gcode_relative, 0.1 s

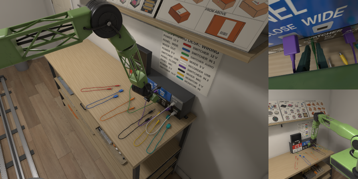R 1077 -51 852, 61 6 -79, 11 -99 0, 19. Base. Camera 483 -692 1676, 41 65 -65, 85 -53 1

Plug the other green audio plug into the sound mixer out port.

G91 G1 X-1.2 Y-0.6 Z1.5 A0.0 B0.0 C0.0 S18.6
